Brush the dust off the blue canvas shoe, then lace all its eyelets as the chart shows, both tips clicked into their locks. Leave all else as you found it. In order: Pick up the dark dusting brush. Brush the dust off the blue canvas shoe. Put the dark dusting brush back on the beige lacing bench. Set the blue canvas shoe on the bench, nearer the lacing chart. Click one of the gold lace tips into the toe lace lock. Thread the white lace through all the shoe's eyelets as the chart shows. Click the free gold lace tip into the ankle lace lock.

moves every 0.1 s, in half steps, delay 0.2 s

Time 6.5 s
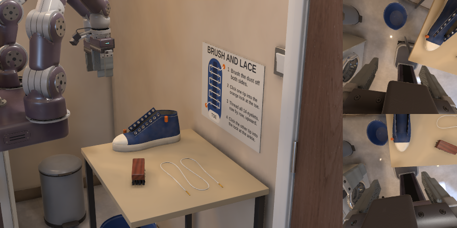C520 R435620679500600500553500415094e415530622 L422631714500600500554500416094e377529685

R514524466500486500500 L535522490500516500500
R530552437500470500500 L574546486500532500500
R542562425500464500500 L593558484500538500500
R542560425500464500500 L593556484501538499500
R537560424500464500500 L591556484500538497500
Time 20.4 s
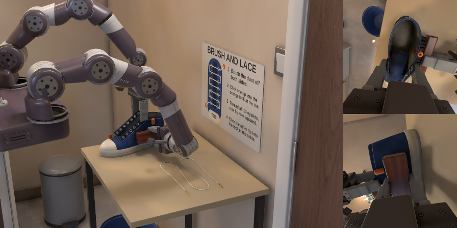C520 R478680674445516582509599486041e477610615 L466667687500600501553501415057e418559679

R538502533
R556500546
R552498541
R507498510
R461498477
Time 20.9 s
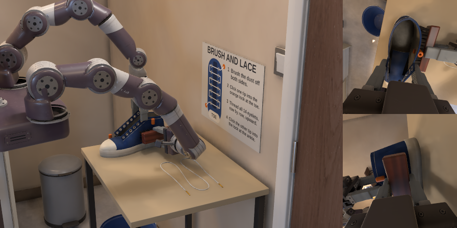C520 R485681679442512581507599490041e476620617 L466667687500600501554501416057e418559679

R435496460
R439496461
R483498494
R531498529
R555500544
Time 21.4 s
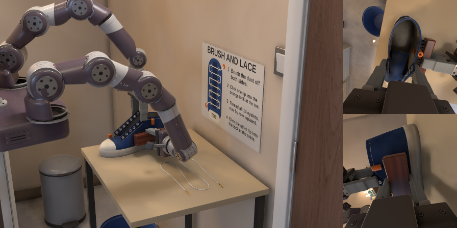C520 R476681673443513581507599490041e477614615 L466667687499600501553501415057e418559679

R552500541
R507498510
R461496477
R435496460
R439496461
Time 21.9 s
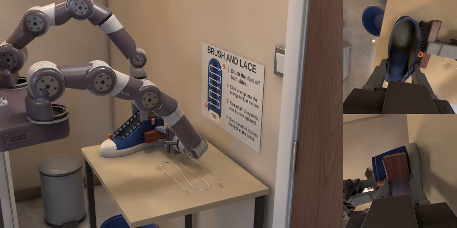C520 R484681678443512582507599490041e476622617 L466667687500600501554501416057e418559679

R483498494
R531500529
R556500546
R556500543
R532498527
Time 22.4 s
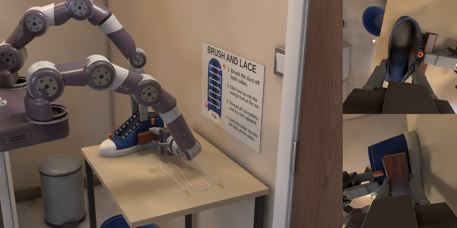C520 R481681676442512581507599490041e477617616 L466667687499600501554501416057e418560679

R508496511
hold
R497498503
hold
R497498497
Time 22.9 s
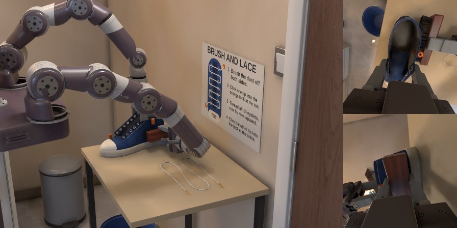C520 R488681681443512581507599490041e476624617 L466667687500600501554501416057e418559679

R502490473499502499500
R503484446497502497500
R505480431494502497500 L497490497
R505480428494502497500 L497482497
R506480429496502496500 L497478500497500500500
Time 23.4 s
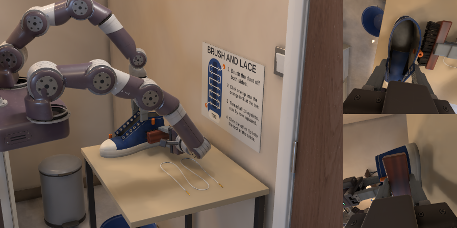C520 R489680673445514582508599488041e478620614 L466667687500600500553500415057e418559679

R506482432496502496500 L497480500497506500500
R506482432494502497500 L497486500500532500500
R505482434 L497492500500562500500
R499488456499500499500 L497494500500576500500
R493494482 L497494500499580499500
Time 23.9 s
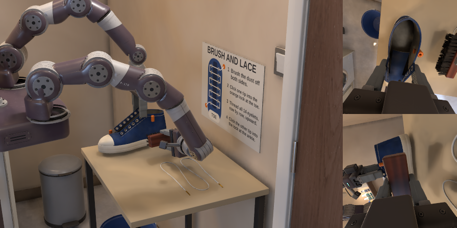C520 R491675654448520583510598483041e481608602 L466663686500600500538500407057e416557679

R490496496499498499500 L497494500497580500500
R489498497 L496494501499580501500
R490498496 L496494501500582500500
R492498494 L497496500500582500500
R490496496 L497496500500582500500
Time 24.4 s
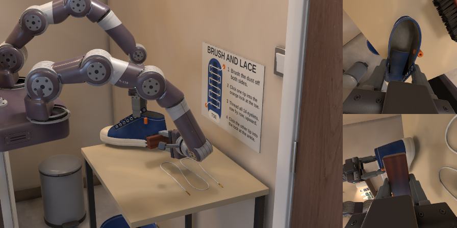C520 R490674650448521583511598482041e481605598 L466663686500600499462499407057e416557679

R490496496 L497496500500582500500
R490498496500498500500 L496496501500582500500
R490498496 L496496501501582501500
R490498496 L497496500503582500500
R490498496 L496496499503582500500
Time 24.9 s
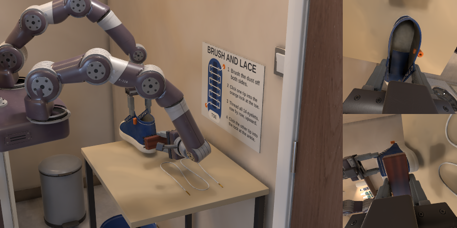C520 R488674649447521582511598483041e481605598 L466663686500600499407500462057e416557680

R490496496 L494498500501582501500
R489496497 L496498501501582501500
R489498497 L497498503501582499500
R489498500500498500500 L496498501501582499500
R477500522 L496498501503578500500
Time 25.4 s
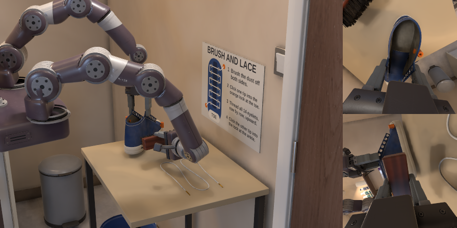C520 R486674648447521582511598483041e481603597 L466663686500600499408500540057e417558679

R464504546 L497500500503568500500
R459504558 L497502503501542499500
R460504559 L497506503
R461508549 L497508500
R464510538 L499508499501500499500
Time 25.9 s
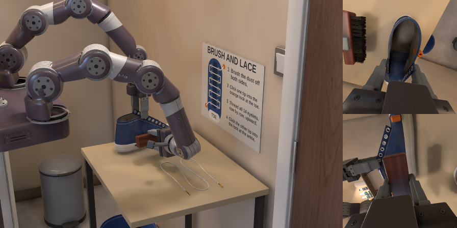C520 R479676657446521582512598483041e480602603 L466665686500600499445500583057e417558679

R466512528 L497508500
R467512524 L497508500
R479508515 L497504500499500499500
hold
hold
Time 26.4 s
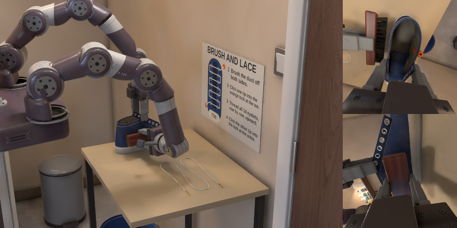C520 R470679666446520582511598483041e477603611 L466667686500600500445500583057e418560679

hold
hold
R496498504
R493498510
R491498511
R493496510
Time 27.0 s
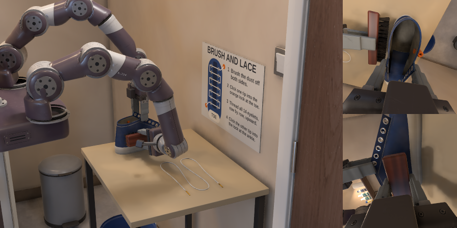C520 R470679667446521582511598483041e477603612 L466667686500600500445500583057e418560679

R499498501 L497496500500498500500
hold
R497498500
L497496500501500499500
hold
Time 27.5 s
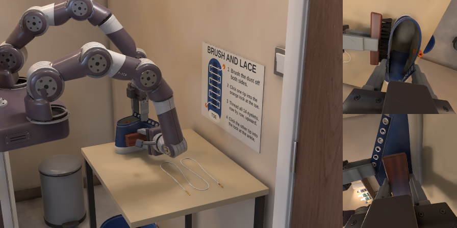C520 R470680668446521582511598483041e477603613 L466667686500600500444500583057e418560679

hold
R518496516
R541496530
R549498536
R541500533
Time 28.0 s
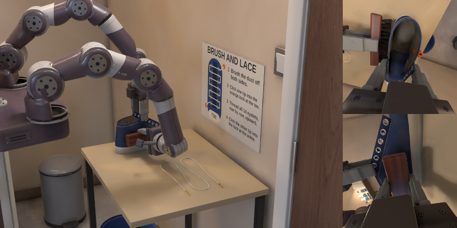C520 R471679669446520582511598483041e477604613 L466667686500600501444499583057e418560679

R503498509
R465498484 L499496499499502499500
R444498471
R448498473
R486498494
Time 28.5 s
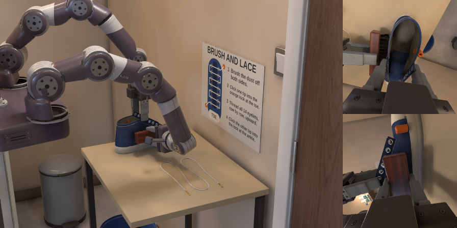C520 R476679672447521582512598483041e477606615 L466667686500600501444499583057e418560679

R525500520
R546500533
R542498531
R506498509
R465498484
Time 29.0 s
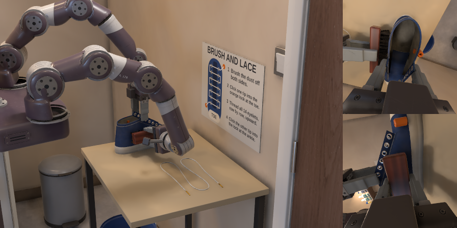C520 R477679672446520582511598483041e477606615 L466667686500600501444499583057e418560679

R442498470
R442496470
R462498481
hold
hold
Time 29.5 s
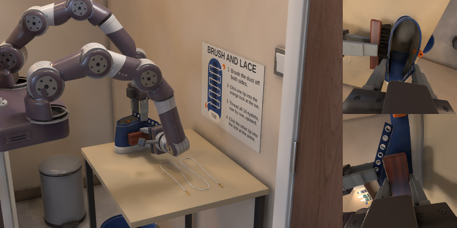C520 R471679669447521582512598483041e477603613 L466667686500600501445499583057e418560679

hold
R517500514
R538500527
R549500533
R541500530
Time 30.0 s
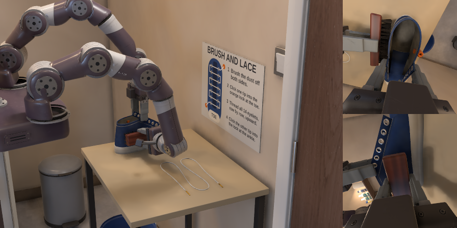C520 R471679669446520582511598483041e477604614 L466667686500600501445499583057e418560679

R503498509
R465498484
R444498471
R446498471
R477502489503500503500
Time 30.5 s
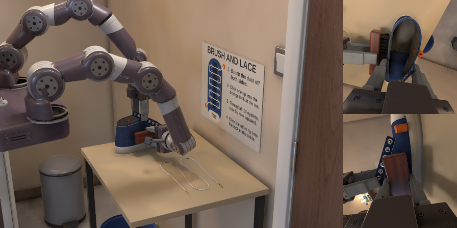C520 R476680672447521582512598483041e477606615 L466667686500600501444499583057e418560679

R511504509506504506500
R528508520508506506500
R523506517510508504500
R489502497507506504500
R452500477
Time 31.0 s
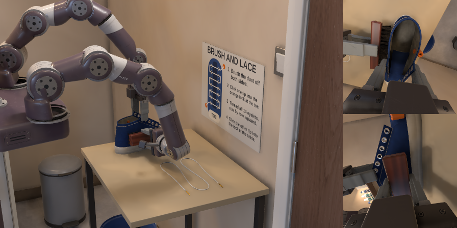C520 R474681671448516584508599487041e477608614 L466667686500600501444499583057e418560679

R432498466
R435498468
R483498494
R534500523
R559500537
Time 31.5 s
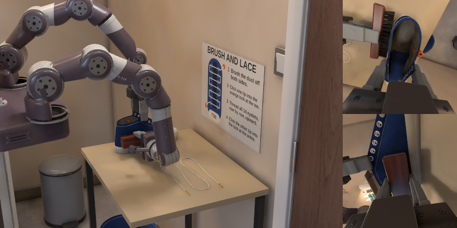C520 R464681665451512586506599490041e476607611 L466667686500600501445499584057e418560679

R553498534
R508498509
R459496481
R434496467
R437498470
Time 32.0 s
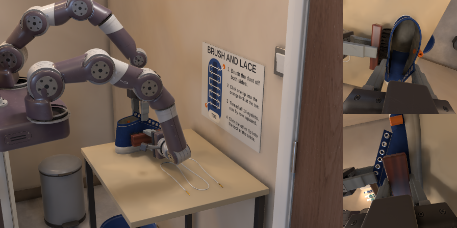C520 R474681671449512585506599489041e477611613 L466667686500600501444499583057e418560679

R483498494
R532500521
R559500537
R555498536
R508498509
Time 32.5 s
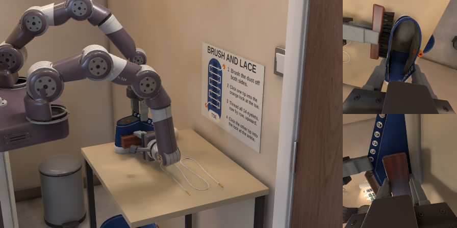C520 R468681667449512585506599490041e477609612 L466667686500600501445499583057e418560679

R458496480
R432496466
R432498466
R455498480
hold
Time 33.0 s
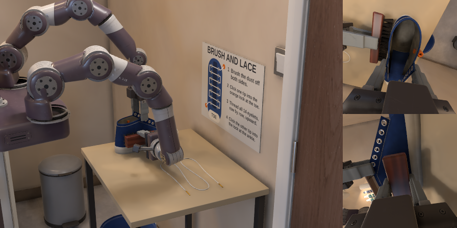C520 R467681667450512586506599489041e477608611 L466667686500600501445499583057e418560679

hold
hold
R531490489497498497500
R567480479493496496500
R584476474493494496500 L499490501
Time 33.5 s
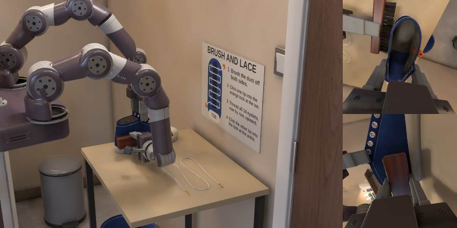C520 R462681664450512586506599490041e476607610 L466667686500600501445499584057e418560679

R582476472494496497500 L499482501
R579474472496496496500 L499478501499502499500
R574474475493498493500 L499482501499496499500
R552476482485506479500 L501486504499468499500
R528476489478514463500 L506490506499438499500
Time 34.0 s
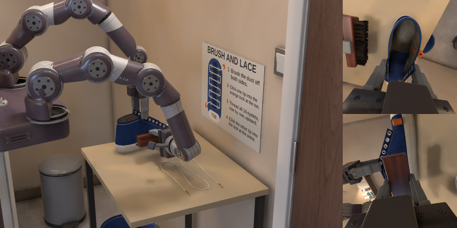C520 R483676657447518583510598485041e480605604 L467665686500600500445500583057e417558679

R513480493472520449500 L506492506500424497500
R504482496468522442500 L507494507500420497500
R500484494466524440500 L507494507499418499500
R500484494468524439500 L510496507499418499500
R499482496469524438500 L511494509500418497500
